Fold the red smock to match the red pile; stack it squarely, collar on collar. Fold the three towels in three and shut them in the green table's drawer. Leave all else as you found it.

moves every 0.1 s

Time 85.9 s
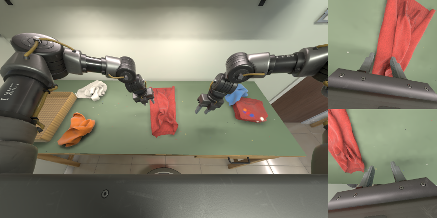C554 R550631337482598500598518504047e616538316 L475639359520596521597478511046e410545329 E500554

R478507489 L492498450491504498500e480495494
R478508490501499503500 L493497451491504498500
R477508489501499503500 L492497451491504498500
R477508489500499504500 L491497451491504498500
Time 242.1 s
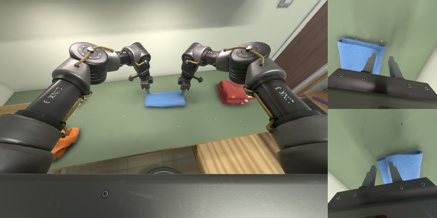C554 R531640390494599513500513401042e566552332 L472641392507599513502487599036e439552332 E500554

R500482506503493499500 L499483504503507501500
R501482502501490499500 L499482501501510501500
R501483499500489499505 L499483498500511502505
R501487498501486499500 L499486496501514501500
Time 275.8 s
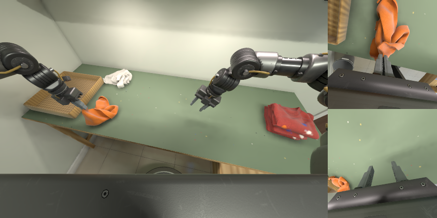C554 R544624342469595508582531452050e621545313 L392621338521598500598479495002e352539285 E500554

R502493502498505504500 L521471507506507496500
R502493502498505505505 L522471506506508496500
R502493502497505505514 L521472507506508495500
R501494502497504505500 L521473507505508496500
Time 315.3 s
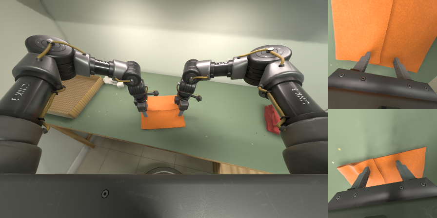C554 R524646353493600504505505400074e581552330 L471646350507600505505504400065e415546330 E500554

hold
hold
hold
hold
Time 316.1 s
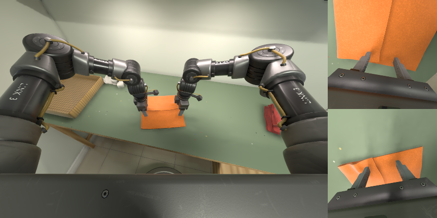C554 R524645353493600504505505400074e581552331 L471645350507600505505505400065e415545331 E500554

hold
hold
R501498487500500500490e504496500 L500498486500500500494
R503497475500500500480e508495499 L499497473500500500487e493495498
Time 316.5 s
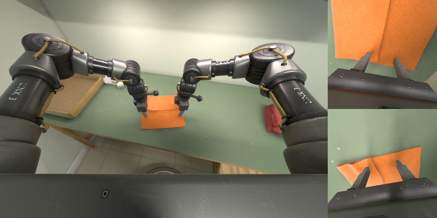C554 R523644350493600504505505400070e581551330 L471644347507600505505504400062e415545330 E500554

R504496467 L499497464e492495498
R504498466500500500487 L499498464499500500491e496497499
R503501468 L500500466
R503504470499500500496 L500503468
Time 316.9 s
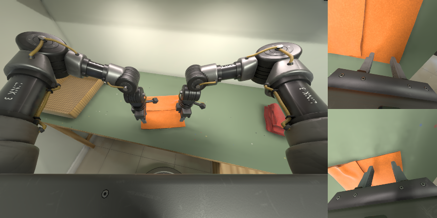C554 R525644337493600505505505400046e585551330 L471644334507600504505504400046e413544330 E500554

R504506471 L499506469
R503506473 L499507471
R502508482 L499508481
R501511492 L500510492
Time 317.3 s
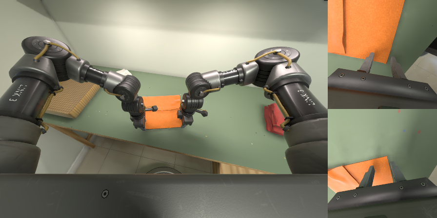C554 R526647329493600504505505400046e586553330 L470647325507600504505504400046e413547330 E500554

R500512499 L500512499
R500512501 L501512500500500500500
R500507500 L500507500
L500503500
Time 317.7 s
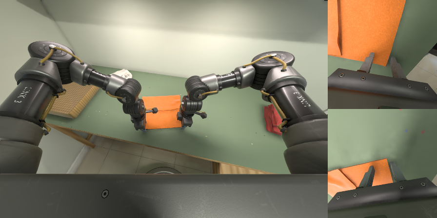C554 R526650329493600504505505400046e586557330 L470650325507600505505504400046e414550330 E500554

hold
hold
hold
R500501501500500500495 L500502501500500500495
R500501502500500500489 L500502503499500500489
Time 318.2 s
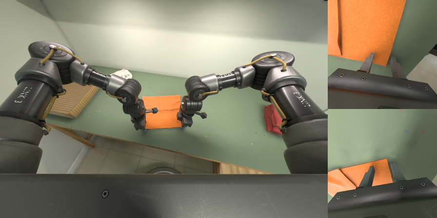C554 R526650329493600505505505400045e586557330 L470650325507600505505505400042e414550331 E500554

R500501504 L500502504
R500501504499500500492 L500502503499500500494
R500501504 L500502503
R500502503499500500495 L500502503500500500495
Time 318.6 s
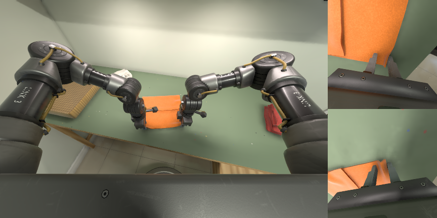C554 R526650330493600505505505400025e586556330 L470650326507600505506505400025e413550331 E500554

R500502505500500500500 L500502504
R500502504500500500494 L500502504499500500495
R500502505 L500502505
R500502504500500500495 L500502505499500500494
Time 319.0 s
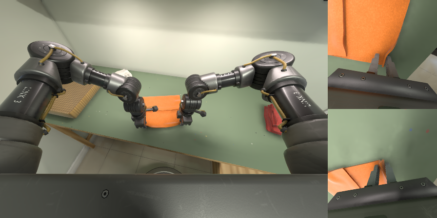C554 R526650332493600505505505400014e586556330 L470650328507600504505504400016e413550331 E500554

R500502505 L499502505
R500502505500500500496 L499502505500500500494
R499502506 L499503505
R499502505499500500495 L499503506500500500495
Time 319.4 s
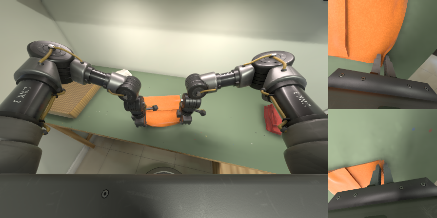C554 R526650333493600505505505400006e585556330 L470650329507600504505504400006e413550331 E500554

R500502505 L499503505500500500495
R500501504 L497503503
hold
hold
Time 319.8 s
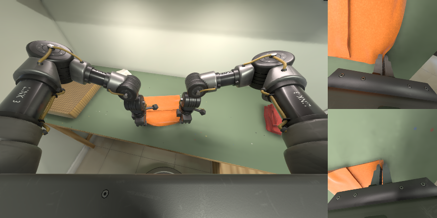C554 R525650333493600504506504400005e585556330 L470650330507600504505504400004e413550331 E500554

hold
R499490505 L497492505499500500500
R499480510498500500500 L497481509498500500500
R499473516 L497473516497500500500
R500473519497500500500 L498472519497500501500
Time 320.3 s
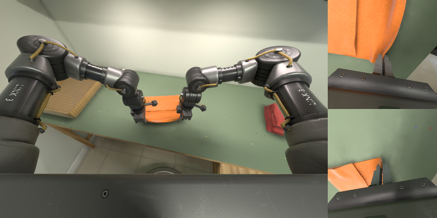C554 R525644336493600502505503400005e586552330 L470644332508600502505501400003e411545329 E500554

R500476522497500500500 L499474524497500501500
R499479527497500500500 L499478527497500500500e502481498
R498483530497500500500e490485502 L498483531497500500500
R498487533e487486502 L497487534497500500500
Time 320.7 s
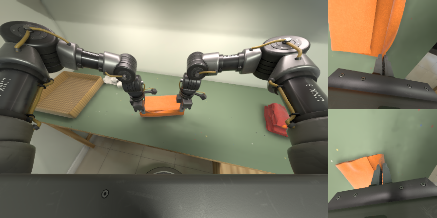C554 R525635346493600498505498400005e584546330 L469635343507600498505498400003e412538329 E500555

R498491534498500500500 L497491535497500500500
R498497535497500500500 L497497535497500500500
R498500536497500500500 L498499536497500500500
R498505534498500499500 L498505535497500501500
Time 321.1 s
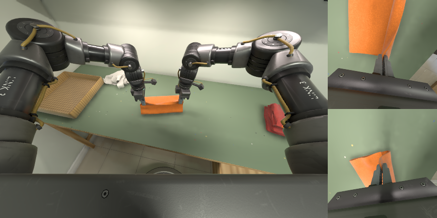C554 R524634360492600494505495400005e576544331 L468633356508599493505493400003e417537330 E500554

R498510532498500499500 L497510533498500501500
R499513530498500500500 L498514530498500500500
R499517526498500500500 L498518526497500500500
R499519522498500500500 L498520522497500500500
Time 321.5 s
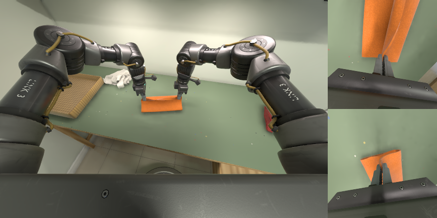C554 R524638372493599491505491401005e564548332 L468638368507599489505489401003e426542332 E500554

R499522516497500499500 L499522517498500500500
R500521512 L499522512498500500500
R499514506499500500500 L499515507
R500506503
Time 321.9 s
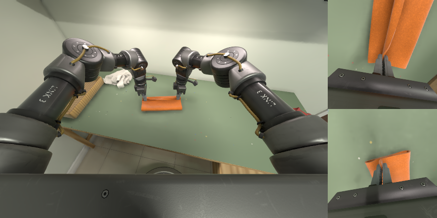C554 R523646377493599488506488401005e553555331 L467646373508599486505485401003e435550332 E500554

hold
L500500499
hold
hold
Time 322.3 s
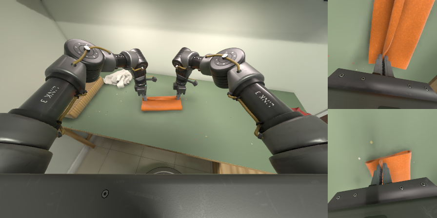C554 R523646377493599488506489401005e552556332 L467646374508599486505486401003e435550333 E500554

hold
L500501500
hold
hold
hold
